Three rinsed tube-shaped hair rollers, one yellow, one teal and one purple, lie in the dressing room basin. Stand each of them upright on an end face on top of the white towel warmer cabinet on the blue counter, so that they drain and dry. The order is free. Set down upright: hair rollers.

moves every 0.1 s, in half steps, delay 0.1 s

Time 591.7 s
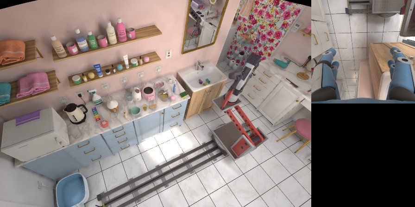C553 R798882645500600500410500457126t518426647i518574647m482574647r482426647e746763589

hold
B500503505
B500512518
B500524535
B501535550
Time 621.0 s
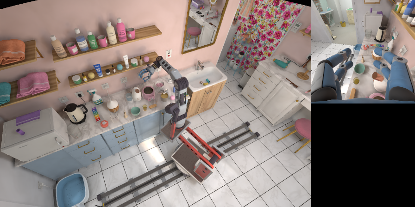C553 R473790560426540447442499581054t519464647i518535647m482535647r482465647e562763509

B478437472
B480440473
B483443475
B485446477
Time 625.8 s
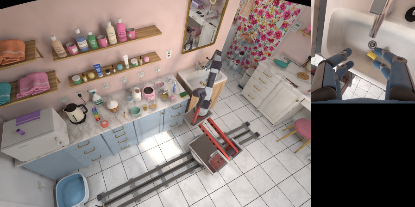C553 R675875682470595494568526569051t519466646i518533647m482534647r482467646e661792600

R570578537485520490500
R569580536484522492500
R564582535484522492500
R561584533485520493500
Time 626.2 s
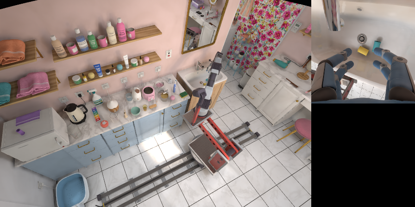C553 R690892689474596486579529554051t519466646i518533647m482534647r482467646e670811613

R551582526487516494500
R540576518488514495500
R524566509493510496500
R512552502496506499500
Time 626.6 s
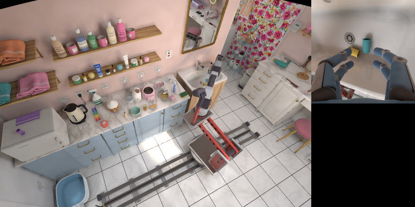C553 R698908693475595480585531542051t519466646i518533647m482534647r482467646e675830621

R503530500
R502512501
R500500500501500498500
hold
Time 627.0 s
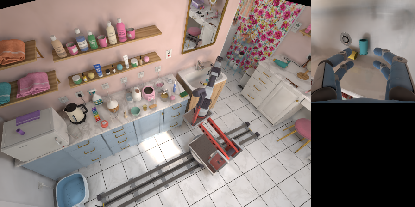C553 R699912693475595480586531541051t519466646i518533647m482534647r482467646e676832621

hold
R495528493501500498500
R490556487501502496500
R486572483501502496500
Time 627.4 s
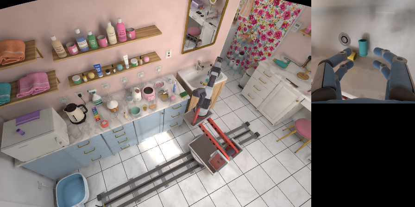C553 R698917691477595481586529541051t519466646i518533647m482534647r482467646e675831621

R484570484501500496500
R486562486
R488552490
R491540492
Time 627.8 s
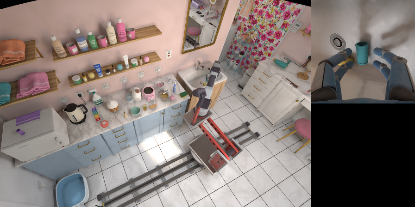C553 R695931689479596481587528541051t519466646i518533647m482534647r482467646e674831622

R494528495
R497514497
hold
hold
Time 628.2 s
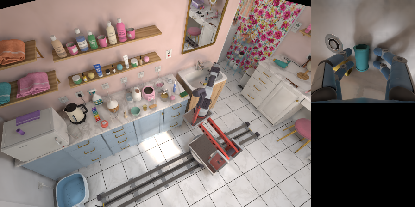C553 R694935688479596481587528541051t519466646i518533647m482534647r482467646e674832622

hold
R500502500t500503500i500497500m500497500r500503500
R500506500t500505500i500495500m500495500r500505500
Ri500495500m500495500
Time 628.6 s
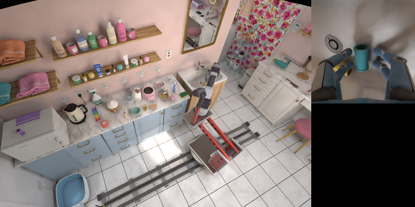C553 R694935688479596481587528541046t519469647i518531647m482531647r482469646e674833622

R500502500t500505500i500495500m500495500r500505500
Rt500505500i500495500m500495500r500505500
Rt500505500i500495500m500495500r500505500
Rt500505500i500495500m500495500r500505500
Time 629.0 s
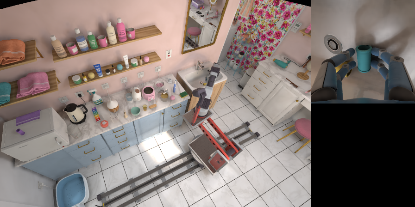C553 R694935688479596481587528541034t519475647i518525647m482526647r482475646e674833622

Rt500505500i500495500m500495500r500505500
Rt499500500i500499500m500495500r500505500
Rt500503499i500496499m500496499r500504499
Rt500507498i500489497m500490497r500510497
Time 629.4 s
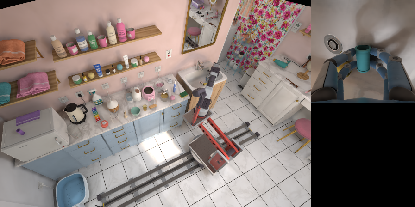C553 R694935688479596481587528541031t518477647i518523647m482523647r482477647e674833622

Rt500512496i500483494m500484494r500516494
Rt500512496i500483494m500483494r500516494
hold
hold
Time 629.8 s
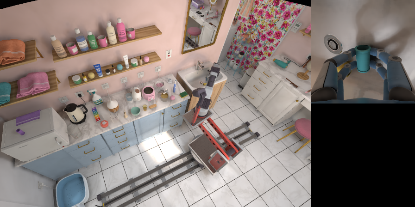C553 R694935688479596481587528541028t518478646i518522646m482522646r482478646e674833622

R502474501
R504444501502500501500
R503414500506502502500
R498402499509502502500
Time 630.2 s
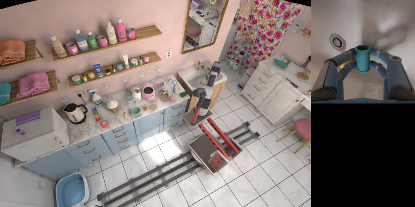C553 R695925688478596483587528541028t519478646i518522646m482522646r482478646e674826620

R494390495513502503500
R489390488516502506500
R484388484519502508500
R481390482521502509500
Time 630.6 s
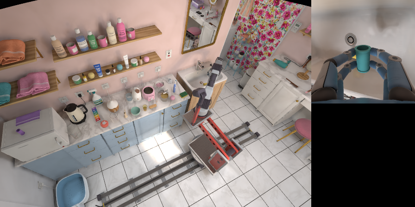C553 R692902686474597495587525543028t519478646i518522646m482522646r482478646e671808610

R480390481522502508500
R477390478524502509500
R474392476526502509500
R473394473526500509500
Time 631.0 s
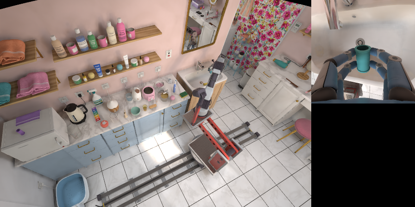C553 R687878682469594512586523546028t519478646i518522646m482522646r482478646e666790594

R472394471528500510500
R470396470528500513500
R470396467529500511500
R467398468529500511500
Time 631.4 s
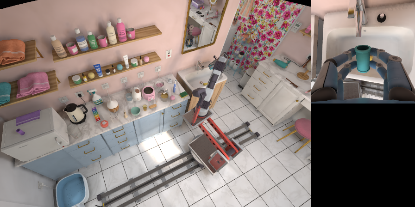C553 R681856676462587532584518550028t519478646i518522646m482522646r482478646e660777577

R466398466531500513500
R467400465530498514500
R465400463533498514500
R465402463533496514500
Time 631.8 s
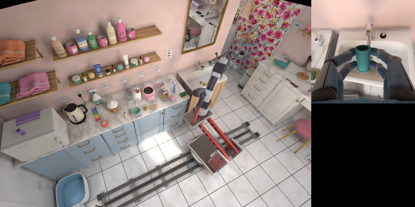C553 R673834670454574550583514555028t519478646i518522646m482522646r482478646e653768560

R465402461533496514500
R464404462533496514500
R465404461534494515500
R465406461533494517500
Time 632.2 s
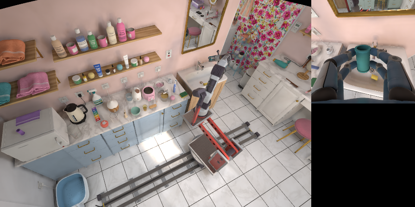C553 R665813662446555564580508560028t519478646i518522646m482522646r482478646e645764545

R469414462531494516500
R470424465529492511500
R476438470524492509500
R481450476519494508500
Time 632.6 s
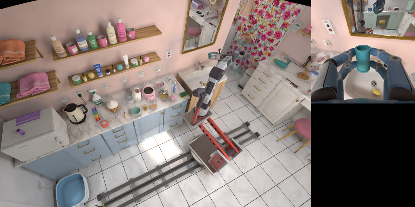C553 R659796654439536571576501565028t519478646i518522646m482522646r482478646e639763536

R490472487
R497490495503498503500
hold
R502502501502500501500
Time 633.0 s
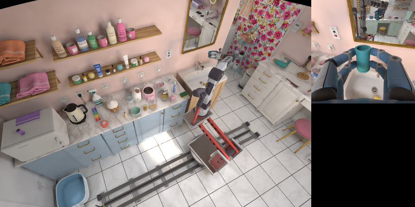C553 R657792652437531571575500566028t519478646i518522646m482522646r482478646e638762534

hold
R500500500
hold
hold
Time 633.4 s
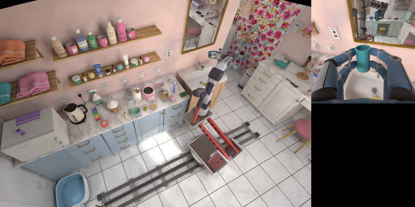C553 R657792652437530572575500566028t519478646i518522646m482522646r482478646e638762534

hold
R498500499
hold
hold
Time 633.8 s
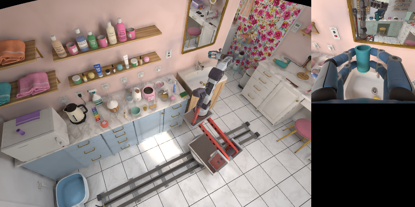C553 R657792652437530572575500566028t519478646i518522646m482522646r482478646e638762534

hold
B501501501
B501504503
B501508506
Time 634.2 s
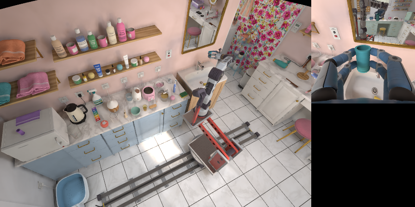C553 R656792652437530571575500566028t519478646i518522646m482522646r482478646e637762534

B502512509
B503516512
R500500500 B503520514
B504524517
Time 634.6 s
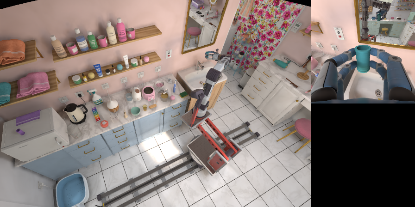C553 R644792648435530569573500569028t519478646i518522646m482522646r482478646e629762530

B506528521
B507532524
B508536526
B510540528
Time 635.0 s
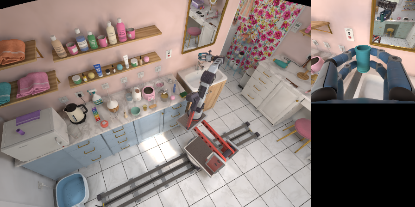C553 R619792640430530565568500573028t519478646i518522646m482522646r482478646e612762521

B511543531
B513546534
B516550536
B518553538
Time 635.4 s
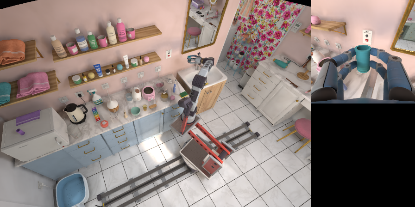C553 R583792627424530558560500580028t519478646i518522646m482522646r482478646e588762507

B521556539
B524558541
B526560543
B529561545
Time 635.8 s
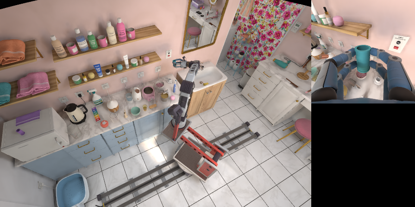C553 R539792607418530548550500586028t519478646i518522646m482522646r482478646e558762489

B533562545
B536563546
B538564547
B541564548
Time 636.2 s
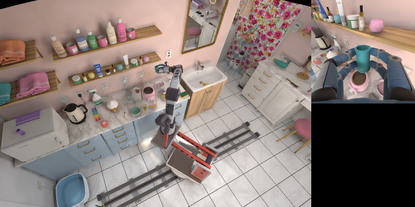C553 R489792582412530536538500592028t519478646i518522646m482522646r482478646e524762467

B545563549
B547561549
B549560549
B551558549
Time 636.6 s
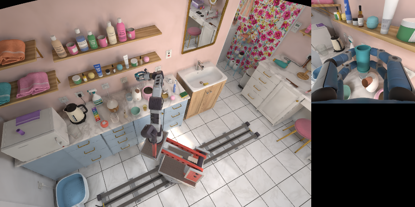C553 R438792551408530523525500597028t519478646i518522646m482522646r482478646e489762443

B553555549
B553552548
B554550547
B555547546
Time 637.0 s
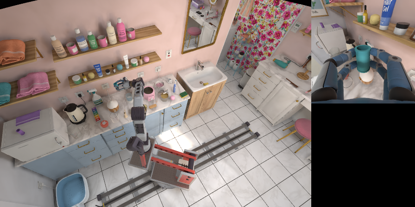C553 R390792518405530510510500599028t519478646i518522646m482522646r482478646e456762418

B555543545
B554539544
B553536543
Ri499484495m499484495r499516495 B552534541
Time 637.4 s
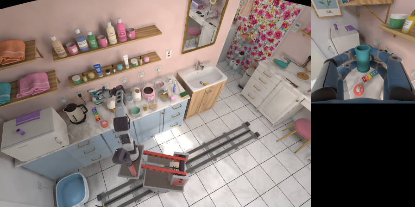C553 R349792486405530498497500600028t519478646i518522646m482522646r482478646e428762396

B550530539
B548526537
B545523535
B543521533
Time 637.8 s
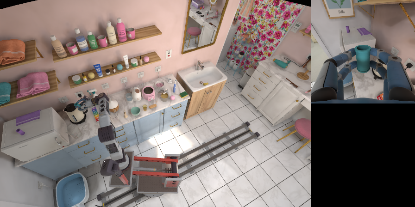C553 R317792458406530487486500599028t519478646i518522646m482522646r482478646e406762377

B540518531
B536516528
B533513525
Ri499484495m499484495r499516494 B530511523
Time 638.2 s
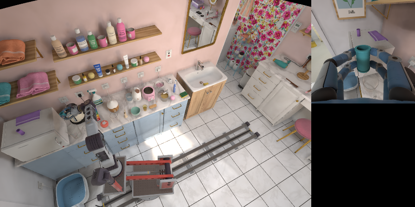C553 R295792436407530479478500598028t519478646i518522646m482522646r482478646e390762363

Ri499484495m499484495r499516494 B526509520
Ri499484495m499484495r499516494 B522507517
Ri499484495m499484495r499516495 B518506514
Ri499484495m499484495r499516495 B514505511
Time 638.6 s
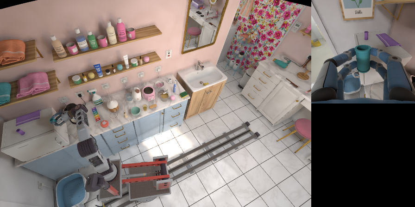C553 R283792423408530474473500596028t519478646i518522646m482522646r482478646e381762354

Ri499484495m499484495r499516495 B510503508
Ri499484495m499484495r499516495 B506502505
Ri499484495m499484495r499516494
Ri499484495m499484495r499516494
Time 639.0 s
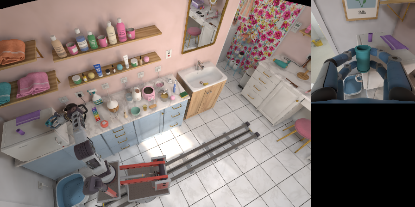C553 R279792418409530473471500596028t519478646i518522646m482522646r482478646e378762351

Ri499484495m499484495r499516494
Ri499484495m499484495r499516495
Ri499484495m499484495r499516495
Ri499484495m499484495r499516495
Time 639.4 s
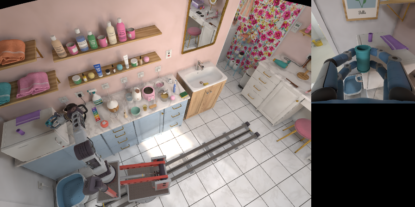C553 R279792418409530473471500596028t519478646i518522646m482522646r482478646e379762352

Ri499484495m499484495r499516495
Ri499484495m499484495r499516494
Ri499484495m499484495r499516494
Ri499484495m499484495r499516494
